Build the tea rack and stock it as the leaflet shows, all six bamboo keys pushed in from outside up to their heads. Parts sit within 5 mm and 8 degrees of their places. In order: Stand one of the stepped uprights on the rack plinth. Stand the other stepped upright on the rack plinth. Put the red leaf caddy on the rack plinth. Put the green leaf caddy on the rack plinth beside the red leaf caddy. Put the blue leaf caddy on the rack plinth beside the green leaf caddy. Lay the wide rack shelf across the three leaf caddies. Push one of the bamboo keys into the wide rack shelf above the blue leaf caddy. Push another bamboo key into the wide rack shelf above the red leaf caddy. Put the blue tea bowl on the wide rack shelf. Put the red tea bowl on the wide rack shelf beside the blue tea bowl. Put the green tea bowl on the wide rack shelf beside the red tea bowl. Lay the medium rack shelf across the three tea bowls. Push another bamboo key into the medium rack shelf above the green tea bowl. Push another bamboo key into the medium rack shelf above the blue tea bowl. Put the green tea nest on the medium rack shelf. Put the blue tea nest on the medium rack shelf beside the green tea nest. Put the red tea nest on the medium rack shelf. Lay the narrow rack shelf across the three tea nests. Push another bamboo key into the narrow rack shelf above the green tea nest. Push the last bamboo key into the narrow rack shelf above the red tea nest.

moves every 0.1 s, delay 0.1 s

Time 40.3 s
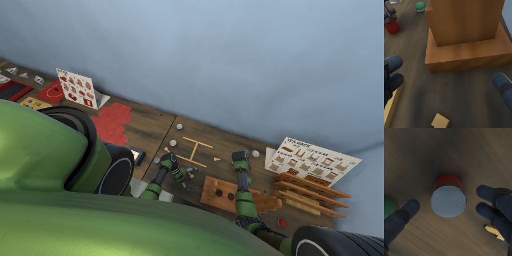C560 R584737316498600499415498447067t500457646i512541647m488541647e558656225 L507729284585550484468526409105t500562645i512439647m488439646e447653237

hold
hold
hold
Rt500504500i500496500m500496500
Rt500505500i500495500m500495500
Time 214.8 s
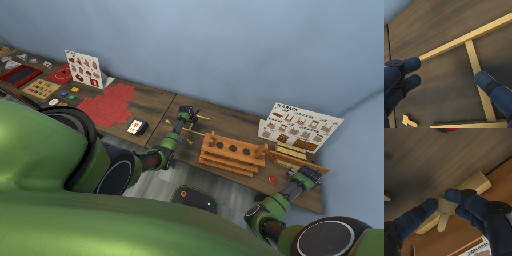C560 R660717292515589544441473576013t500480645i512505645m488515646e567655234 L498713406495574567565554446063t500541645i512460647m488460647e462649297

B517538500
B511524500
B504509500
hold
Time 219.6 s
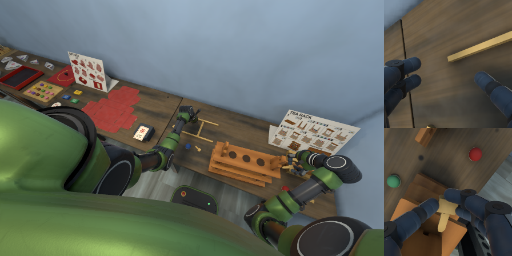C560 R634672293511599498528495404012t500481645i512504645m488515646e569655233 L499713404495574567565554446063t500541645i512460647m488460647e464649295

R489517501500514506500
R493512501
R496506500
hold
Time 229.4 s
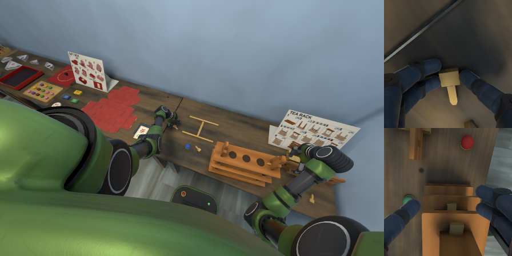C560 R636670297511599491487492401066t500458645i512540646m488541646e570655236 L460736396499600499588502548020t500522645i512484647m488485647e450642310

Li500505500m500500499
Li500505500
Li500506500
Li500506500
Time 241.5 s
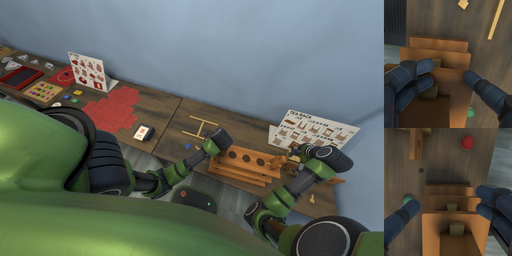C560 R636670297511599491487492401066t500458645i512540646m488541646e570655236 L537679326500600500527500596034t500526645i512475647m488475647e463655267

R498505512494482494500 L483479505499498500500t500513500i500487500m500487499
R498508519490473492500 L473487510496491501500t500515500i500485500m500485500
R498510522489468490500 L467507515493484503500m500488500
R498511524487465489500 L462528520492476504500
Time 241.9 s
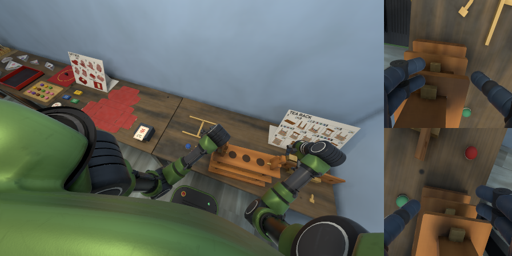C560 R636672302521597486509484402066t500458645i512540646m488541646e570654238 L531675328500600498521502598058t500538645i512463647m488463647e463655268

R497512524487464489500 L459541522494471505500
R497512523487464489500 L458547521497468504500
R496513522487464490500 L459550520499467503500i500499500
R495513521487464490500 L460551519501467502500
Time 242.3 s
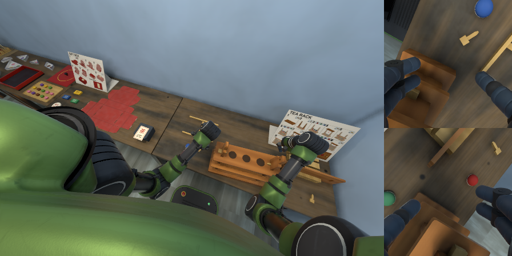C560 R636677310540590485546466418066t500458645i512540646m488541646e571653242 L517689335497599489486510599065t500542645i512460647m488459646e460655267

R495513522487464490500 L460551519503468502500
R495513521486464491500 L460550519505469501500
R495514521486465491500 L461549518506470500500
R495515520485465492500 L465543515506474499500
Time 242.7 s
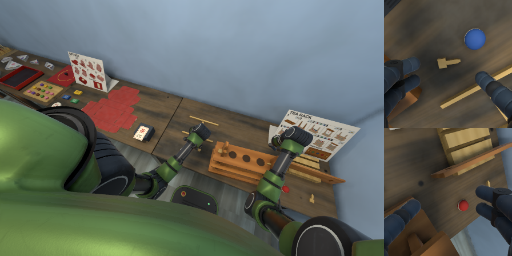C560 R635681318556582491570447452066t500458645i512540646m488541646e571653245 L503707342500600491449507586065t500542645i512459647m488459646e457656266

R495515520485464493500 L472534512506479499500
R495516520485464494500 L483520507
R496516520485464495500 L492509503503494500500
R496518519485464496500
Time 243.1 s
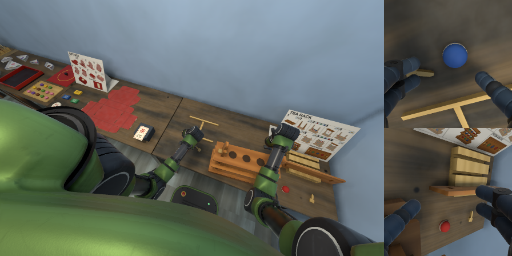C560 R634687326564576503576436495066t500458645i512540646m488541646e571652249 L495719346502600497431504572065t500542645i512459647m488459646e456656264

R496518518485464497500
R496518518484464498500
R496518517484464499500
R495518516484463500500
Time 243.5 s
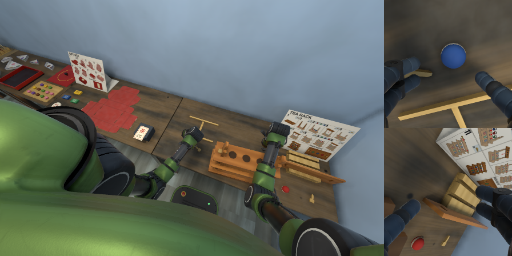C560 R632694333563576517566436540066t500458645i512540646m488541646e571651253 L494719346502600498430503571065t500542645i512459647m488459646e455656264

R495519514484464501500
R494519512483464503500
R494518511483464504500
R493518508482465505500
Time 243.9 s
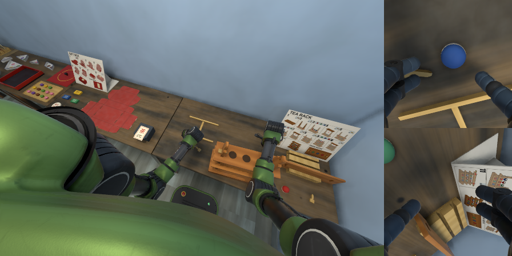C560 R631701338551582527541449576066t500458645i512540646m488541646e572649257 L494719346502600498430503571065t500542645i512459647m488459646e455656264

R493518506483465505500
R491518503482465507500
R490518501483465508500
R489519498482466509500
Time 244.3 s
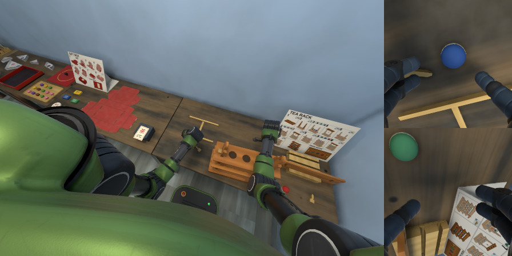C560 R628708341533591527506470595066t500458645i512540646m488541646e574646263 L494719346502600498430503571065t500542645i512459647m488459646e455656264

R489520496482466510500
R488521492482467511500
R487521488483468512500
R487519486485473512500
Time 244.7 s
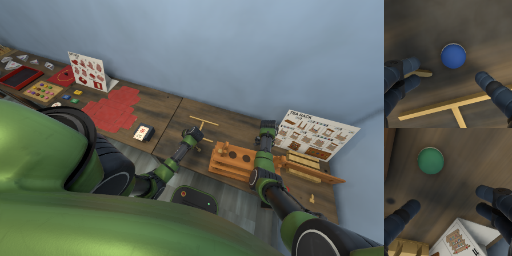C560 R623716339512598515468489594066t500458645i512540646m488541646e576643268 L494719346502600498430503571065t500542645i512459647m488459646e455656264

R488516486487479510500
R492510490492487507500
hold
hold
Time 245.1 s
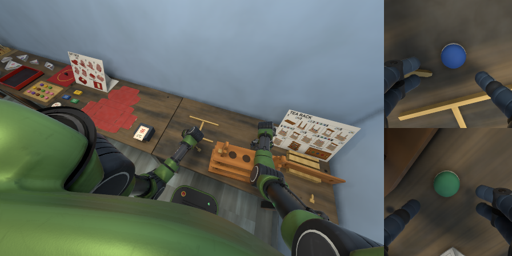C560 R619721335499600502447497585066t500458645i512540646m488541646e578641272 L494719346502600498430503571065t500542645i512459647m488459646e455656264

hold
hold
R499499499
hold
hold
L500499499
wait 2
R500509499
R500519498
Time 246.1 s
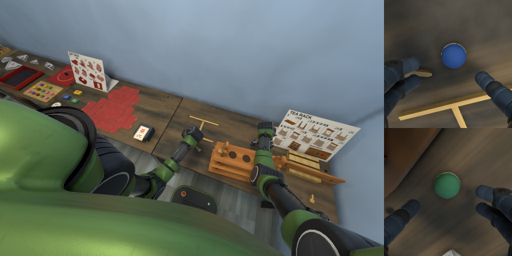C560 R619721334498600502447497585066t500458645i512540646m488541646e578641272 L494719346502600498430503571065t500542645i512459647m488459646e455656264

R500527498
R500527499500500499500
R500524499
R499520499
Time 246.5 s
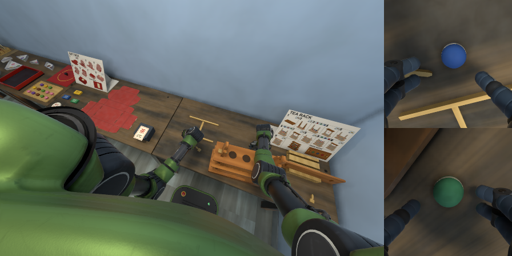C560 R620729334499600502447498585066t500458645i512540646m488541646e579639275 L494719346502600498430503571065t500542645i512459647m488459646e455656264

R499512499500500500500
R499505499
hold
hold
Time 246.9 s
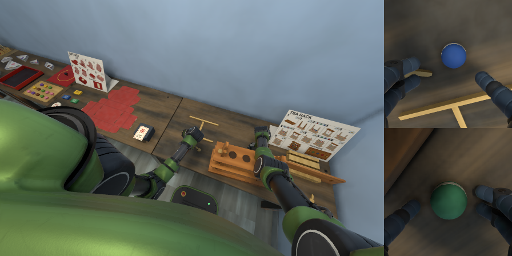C560 R619735334499600502447498585066t500458645i512540646m488541646e581635279 L494719346502600498430503571065t500542645i512459647m488459646e455656264

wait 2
Rt500504500i500496500m500496500
Rt500505500i500495500m500495500
Rt500505500m500495500
Rt500505500i500495500m500495500
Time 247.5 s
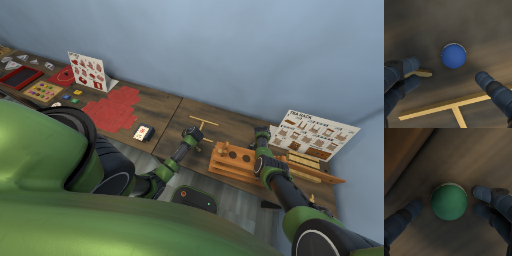C560 R619735334499600502447498585059t500462645i512537646m488538646e581635279 L494719346502600498430503571065t500542645i512459647m488459646e455656264

Rt500505500i500495500m500495500
Rt500505500i500495500m500495500
Rt500505500i500495500m500495500
Rt500505500i500495500m500495500
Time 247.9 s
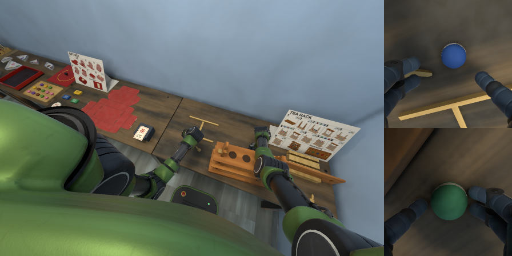C560 R619735334499600502447498585048t500467645i512532646m488532646e581635279 L494719346502600498430503571065t500542645i512459647m488459646e455656264

Rt500505500i500495500m500495500
Rt500505500i500495500m500495500
Rt500505500i500495500m500495500
Rt500499500i500501500m500495500
Rt500503499i500498499m500498499
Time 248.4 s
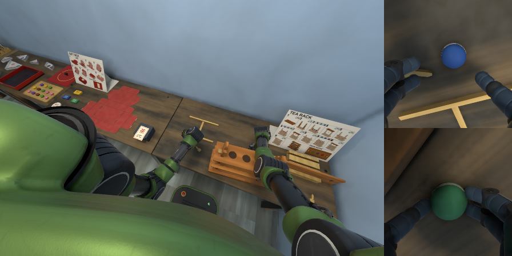C560 R619735334499600502447498585039t500471646i512528647m488526647e581635279 L494719346502600498430503571065t500542645i512459647m488459646e455656264

Rt500507498i500495499m500497499
R499498499t500509498i500494499m500496499
R499490499t500506498i500496499m500496499
R499482499t500506499i500495499
R499476499
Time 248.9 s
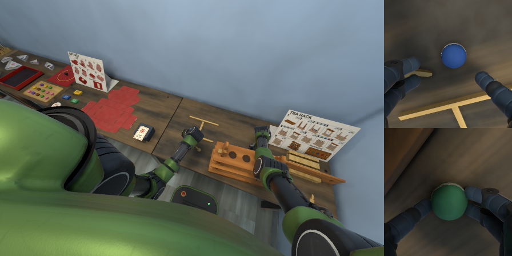C560 R619733334499600502447498585037t500473645i512528647m488527646e580636279 L494719346502600498430503571065t500542645i512459647m488459646e455656264

R499477499
R499484498
Ri500494499m500495499
hold
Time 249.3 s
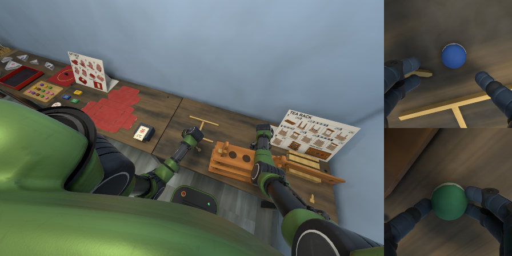C560 R619727334499600502447498585037t500473645i512528647m488527646e578640274 L494719346502600498430503571065t500542645i512459647m488459646e455656264

Rt500507498
hold
R499498500501501500500
R497496503504508499500m500494499
R495494507507517498500i500493498
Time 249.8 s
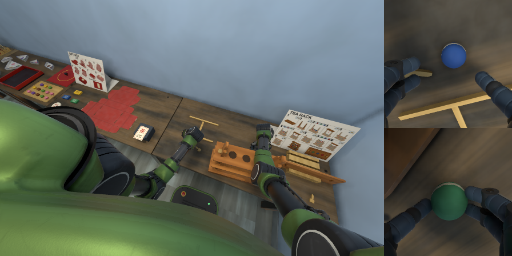C560 R619726334499600502447498585037t500473645i512528647m488527646e578640273 L494719346502600498430503571065t500542645i512459647m488459646e455656264

R492491511511526497500
R490489513513531497500t500507498
R488487513514534497500t500508498
R487486513514535498500
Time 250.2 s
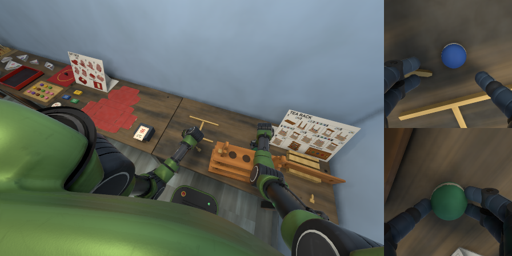C560 R617724338504599513471489595037t500473645i512527646m488526647e577642271 L494719346502600498430503571065t500542645i512459647m488459646e455656264

R487485512513535499500
R486485510512535500500
R486484508512536500500
R485483506511536501500
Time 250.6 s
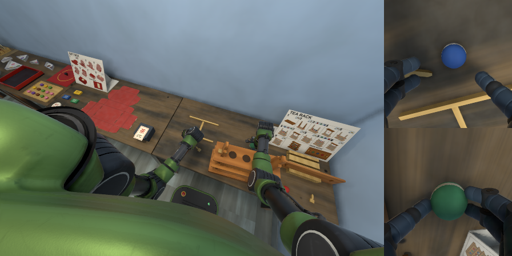C560 R613719343515596525512473596037t500473645i512527646m488526647e575644267 L494719346502600498430503571065t500542645i512459647m488459646e455656264

R485481505511537502500
R484479503510537504500
R482477501509537505500
R481475499508536506500
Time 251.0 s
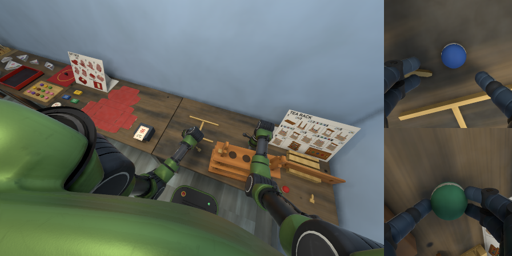C560 R608713345525592528552462576037t500473645i512527646m488526647e572647262 L494719346502600498430503571065t500542645i512459647m488459646e455656264

R480472497507536506500
R479470495506537507500
R477467493505537508500
R476465491504537509500
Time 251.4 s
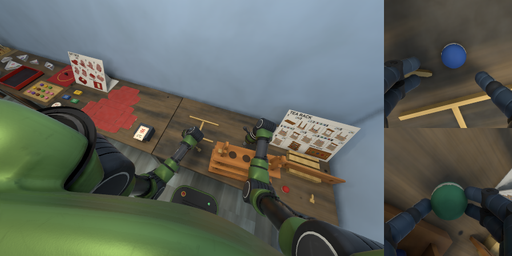C560 R601703345531592524582462542037t500473645i512527646m488526647e569649257 L494719346502600498430503571065t500542645i512459647m488459646e455656264

R474462489504536510500
R473460487504536510500
R471459485504536510500
R470460483504537511500
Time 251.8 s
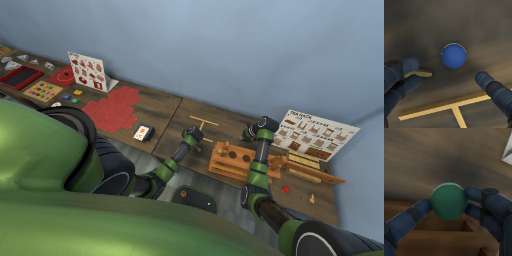C560 R592690341529594515596471500037t500473645i512527646m488526647e567651252 L494719346502600498430503571065t500542645i512459647m488459646e455656264

R469461480504537511500
R467464476504536512500
R465471470502536512500
R463480465501536513500
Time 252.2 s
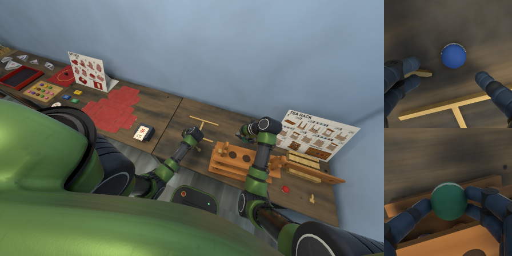C560 R582677334522597509589484457037t500473645i512527646m488526647e563654246 L494719346502600498430503571065t500542645i512459647m488459646e456656264

R461491459499534513500
R461500456498532512500
R466506460497526510500
R473507467497520508500
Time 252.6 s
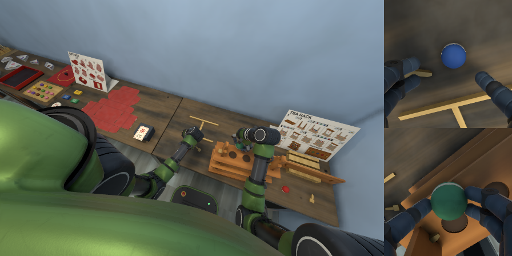C560 R568672321509600502565496424037t500473645i512527646m488526647e559656232 L495719346502600498430503571065t500542645i512459647m488459646e456656264

R484505480498512505500
R493503490499506503500 L500500500
Rm500493498
hold
